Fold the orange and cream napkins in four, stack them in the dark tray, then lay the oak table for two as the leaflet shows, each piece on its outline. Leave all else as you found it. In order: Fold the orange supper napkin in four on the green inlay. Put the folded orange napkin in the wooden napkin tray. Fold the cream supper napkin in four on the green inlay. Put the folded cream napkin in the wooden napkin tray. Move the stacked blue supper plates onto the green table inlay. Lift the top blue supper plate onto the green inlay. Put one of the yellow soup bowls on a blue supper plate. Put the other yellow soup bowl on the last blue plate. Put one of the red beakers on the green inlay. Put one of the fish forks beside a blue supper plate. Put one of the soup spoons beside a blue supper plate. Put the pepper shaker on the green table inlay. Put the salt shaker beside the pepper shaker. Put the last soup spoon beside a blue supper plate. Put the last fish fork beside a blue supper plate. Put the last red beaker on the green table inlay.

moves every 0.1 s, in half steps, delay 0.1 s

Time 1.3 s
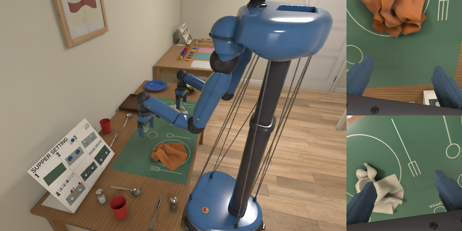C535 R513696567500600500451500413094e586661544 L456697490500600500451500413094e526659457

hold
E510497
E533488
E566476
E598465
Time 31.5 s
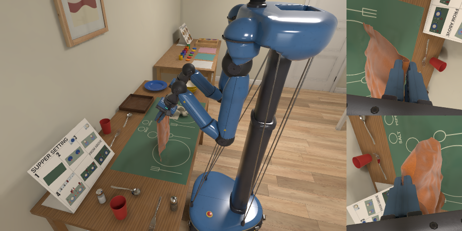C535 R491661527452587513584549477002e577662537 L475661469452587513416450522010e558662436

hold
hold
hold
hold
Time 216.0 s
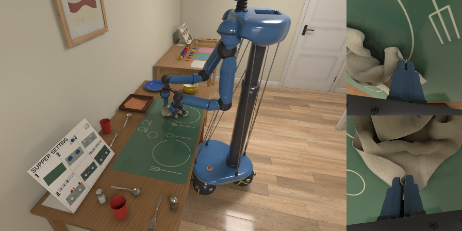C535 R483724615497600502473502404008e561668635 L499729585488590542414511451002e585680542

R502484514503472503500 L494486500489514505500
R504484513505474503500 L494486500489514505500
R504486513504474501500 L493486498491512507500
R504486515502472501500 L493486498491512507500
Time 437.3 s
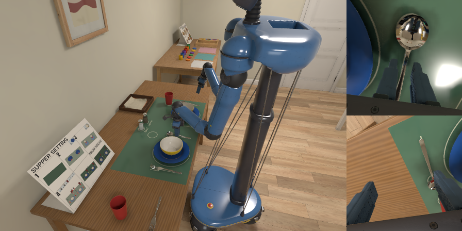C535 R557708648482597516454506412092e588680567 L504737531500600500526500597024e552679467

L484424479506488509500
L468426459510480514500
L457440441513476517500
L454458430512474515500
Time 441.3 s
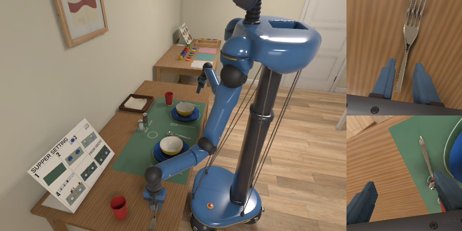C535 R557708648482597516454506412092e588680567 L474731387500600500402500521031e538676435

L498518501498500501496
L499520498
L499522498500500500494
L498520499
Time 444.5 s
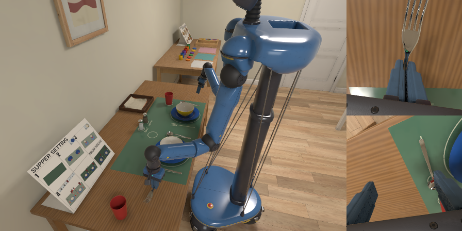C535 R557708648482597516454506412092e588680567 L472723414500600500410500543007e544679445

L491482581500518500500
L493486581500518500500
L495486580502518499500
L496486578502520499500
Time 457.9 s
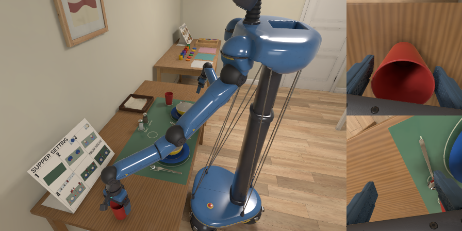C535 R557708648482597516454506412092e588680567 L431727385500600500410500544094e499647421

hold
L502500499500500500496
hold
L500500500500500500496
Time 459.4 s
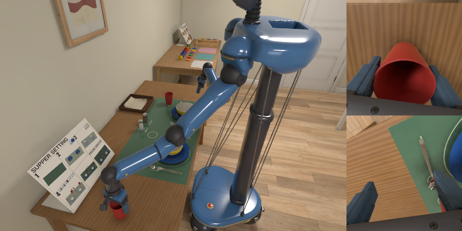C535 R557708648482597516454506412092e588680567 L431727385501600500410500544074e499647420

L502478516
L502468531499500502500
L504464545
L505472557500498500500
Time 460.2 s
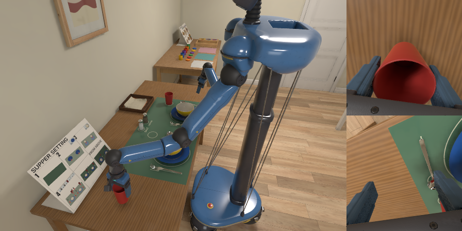C535 R557708648482597516454506412092e588680567 L432719403499600499409499542074e507659432

L505494578502498499500
L505496579502498499500
L505496579500496500500
L505496579
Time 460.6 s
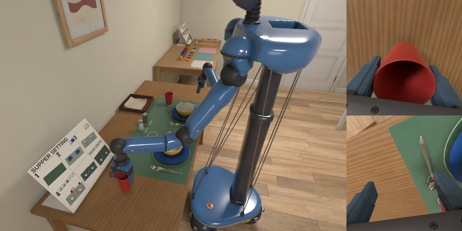C535 R557708648482597516454506412092e588680567 L433717420499600500408499540074e511664440

L508498581502498499500
L509498580502498499500
L511498580
L511498578500498500500
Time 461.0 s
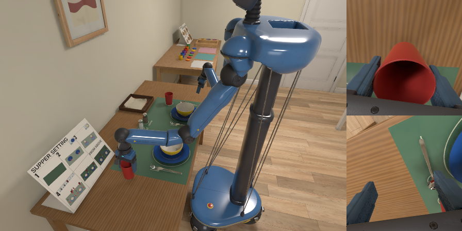C535 R557708648482597516454506412092e588680567 L435717438499600500408499538074e514667448

L514500575500496500500
L516500574
L516500574502498499500
L516500574502496499500
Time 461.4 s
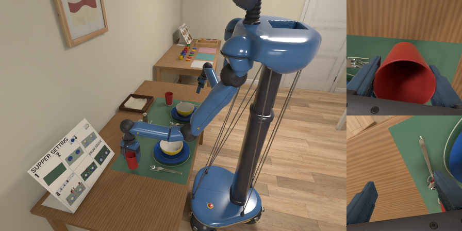C535 R557708648482597516454506412092e588680567 L437717455499600499407499536074e517669454

L516500574
L516500574500498500500
L516502574
L516502574500498500500
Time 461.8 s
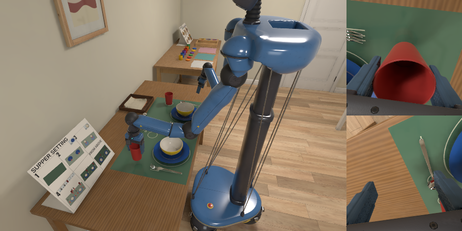C535 R557708648482597516454506412092e588680567 L441717470499600500406499534074e520670460

L518502574502496499500
L518500574502496499500
L518500574
L518502574500498500500
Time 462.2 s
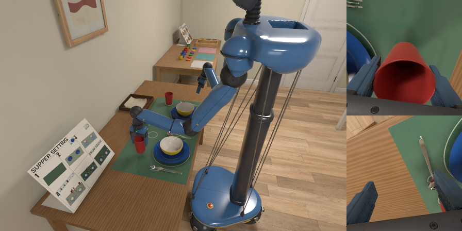C535 R557708648482597516454506412092e588680567 L445718489499600500405500532074e521670466

L518502574
L520502573500498500500
L520504573502496499500
L520504573502496499500
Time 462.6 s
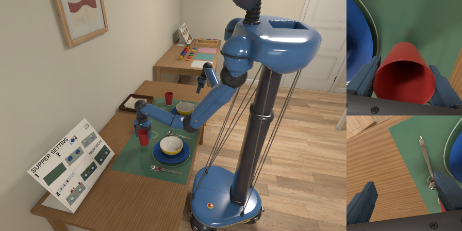C535 R557708648482597516454506412092e588680567 L449718506499600499405500530074e521669472

L521504571
L521508571500498500500
L523514570
L523516568
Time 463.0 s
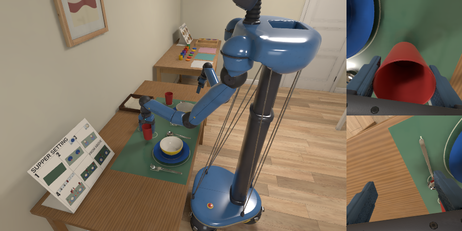C535 R557708648482597516454506412092e588680567 L453720520500600499404500528074e521667479

L523518560500498500500
L516512545
L510508528
L506504513
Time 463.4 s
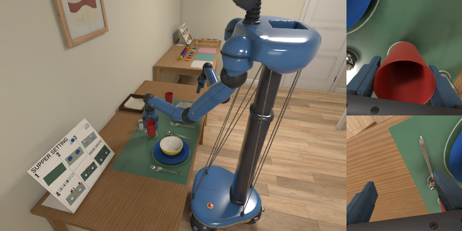C535 R557708648482597516454506412092e588680567 L458724535500600499404500527074e521664486

L501500502
hold
hold
L500500500
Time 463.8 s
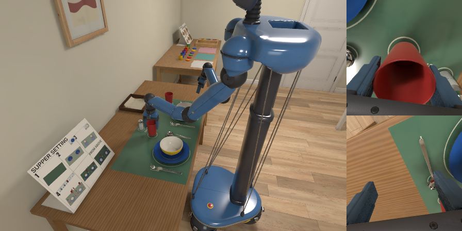C535 R557708648482597516454506412092e588680567 L459724537500600499404500527074e521664487

L500502500
L500506500502500499500
L500508500
L501508498
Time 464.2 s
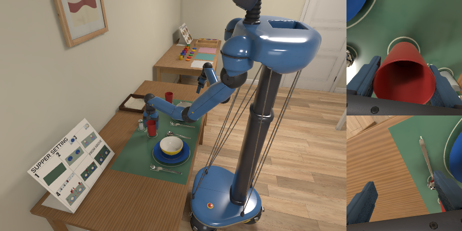C535 R557708648482597516454506412092e588680567 L459725537500600500404500527074e521664487

L502508499
L500506500
L500502500
hold
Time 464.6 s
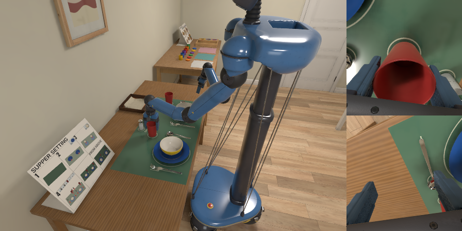C535 R557708648482597516454506412092e588680567 L459727537500600500404500527074e521664486

L500500500
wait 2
L500500500502500501520
hold
L502500499500500500500
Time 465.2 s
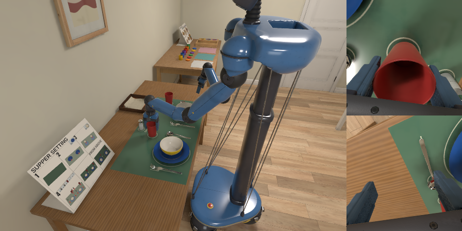C535 R557708648482597516454506412092e588680567 L459727537500600501404499527074e521664486

hold
hold
hold
hold
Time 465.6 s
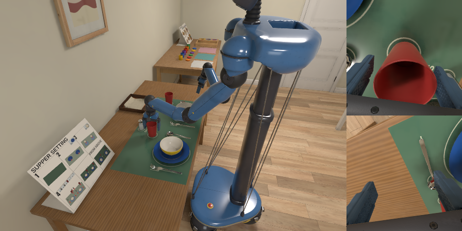C535 R557708648482597516454506412092e588680567 L459727537500600501404499527094e521664486

hold
L499488498
L499474498
L500454500499500498500
L499438498498500499500
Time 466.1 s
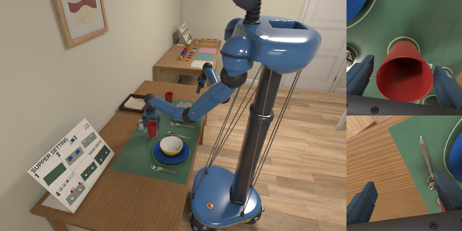C535 R557708648482597516454506412092e588680567 L459724537499600501404499527094e521664486

L496428495
L497430490
L496452478501496504500
L495474466502492508500
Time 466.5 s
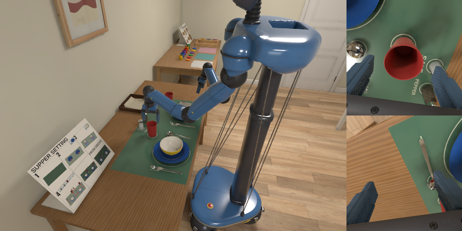C535 R557708648482597516454506412092e588680567 L458708535499600500404499527094e520664486

L495484452503490510500
L494486439503490510500
L495490427503492510500
L496492418503492510500
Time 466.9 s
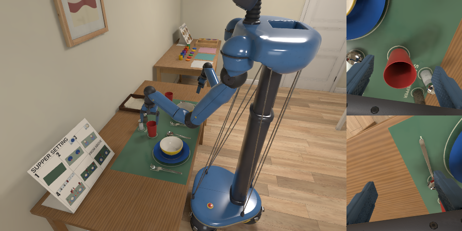C535 R557708648482597516454506412092e588680567 L457704523492600502402491520094e524668480

L499492411503492510500
L498492407503490510500
L497494405503490510500
L499496407503492510500
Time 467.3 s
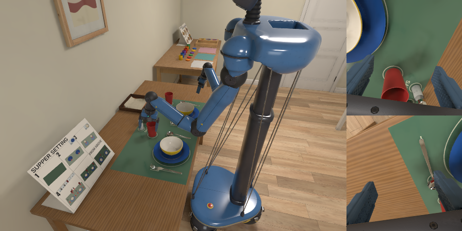C535 R557708648482597516454506412092e588680567 L456703503484599504402483512094e531674469

L501498413501492510500
L502498417500490508500
L503498420502490506500
L504500424501488502500
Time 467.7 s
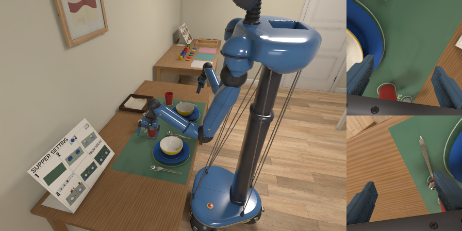C535 R557708648482597516454506412092e588680567 L457702483477597505403477505094e539678461

L509502425500488500500
L510502423500488500500
L510502423500488500500
L512502424500488500500
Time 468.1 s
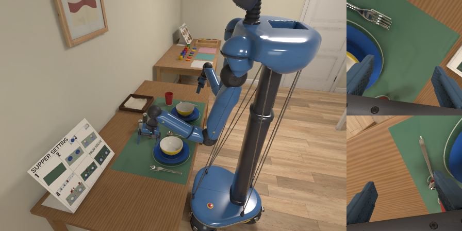C535 R557708648482597516454506412092e588680567 L458702466476597503403476496094e544679456

L514504424499488498500
L514504424498488501500
L514504424498488501500
L517504425500488500500
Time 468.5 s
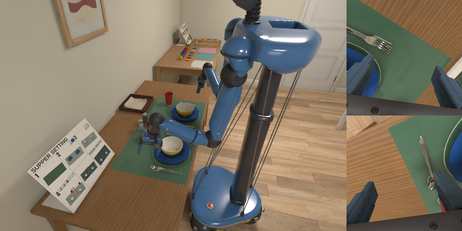C535 R557708648482597516454506412092e588680567 L462703449476597501404476487094e548680453

L519502424500488500500
L521502426500488500500
L522504428499488498500
L522504428499488498500
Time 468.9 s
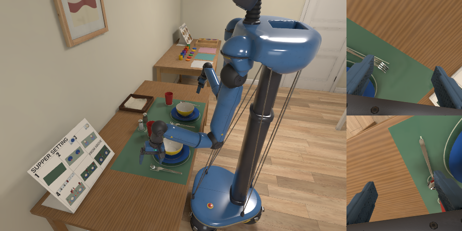C535 R557708648482597516454506412092e588680567 L466704432476597500405476478094e550680450

L524502429500488500500
L527502431500486500500
L529502432500486500500
L533502431502484499500
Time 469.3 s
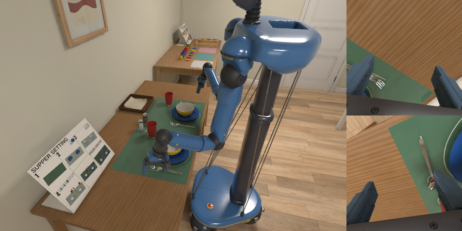C535 R557708648482597516454506412092e588680567 L471705418476597499407477470094e552680449

L535504432502484499500
L538504434500484500500
L538502436500486500500
L538502442502486499500
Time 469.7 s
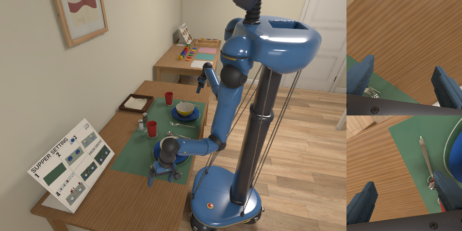C535 R557708648482597516454506412092e588680567 L480706401476597497412477458094e553680447

L528502457500490500500
L518500474500494500500
L509500489500496500500
hold
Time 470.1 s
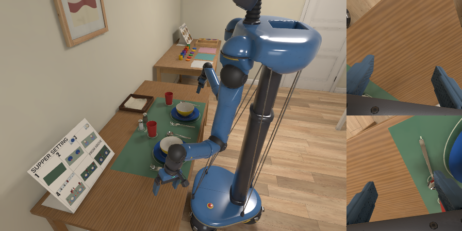C535 R557708648482597516454506412092e588680567 L485706394476597497415478452094e553680445

L500500500
hold
hold
hold
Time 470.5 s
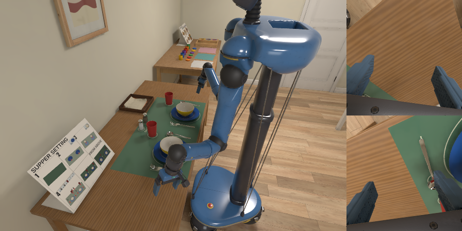C535 R557708648482597516454506412092e588680567 L486706393476597496416477451094e553680445

hold
hold
hold
hold
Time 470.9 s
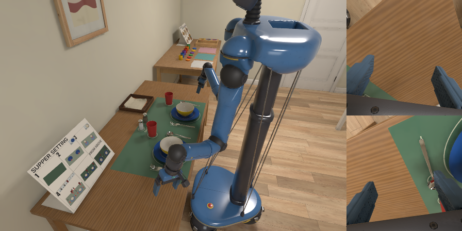C535 R557708648482597516454506412092e588680567 L485706393476597496416477451094e553680445

done
